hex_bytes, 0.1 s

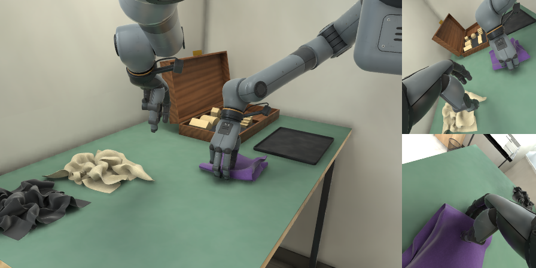R 92 425 881, 7 99 12, -47 14 -87, 40, tips 16 19 123, 26 75 125, 6 75 124, -13 40 67. L -95 265 803, 1 100 0, -14 0 -99, 52, tips 17 -12 123, 27 -81 124, 6 -81 124, -13 -41 66. Base. Camera 1224, 1 34 94, 100 -4 0

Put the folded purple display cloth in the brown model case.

8027F3802800800800AF4800800800800800800800800800800800800800800800800800800748800800800800800800800800800800800800800800800
